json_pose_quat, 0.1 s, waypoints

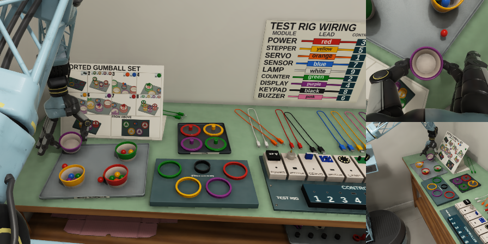R 737 242 63, -16 -7 -99, -60 80 4, 69, tips 0 -48 176, 30 103 173, 0 44 178, -30 103 173. Camera -47 -240 679, 84 7 -54, 9 -100 1
{"arm": {"position": [0.737, 0.242, 0.063], "rotation": [0.085, 0.319, -0.944, 0.006], "gripper": 0.069, "thumb": [0.000, -0.048, 0.176], "index": [0.030, 0.103, 0.173], "middle": [0.000, 0.044, 0.178], "ring": [-0.030, 0.103, 0.173]}}

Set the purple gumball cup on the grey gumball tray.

{"arm": {"position": [0.737, 0.245, 0.053], "rotation": [0.169, 0.313, -0.934, 0.038], "gripper": 0.054, "thumb": [0.000, -0.038, 0.175], "index": [0.030, 0.109, 0.170], "middle": [0.000, 0.028, 0.176], "ring": [-0.030, 0.109, 0.170]}}
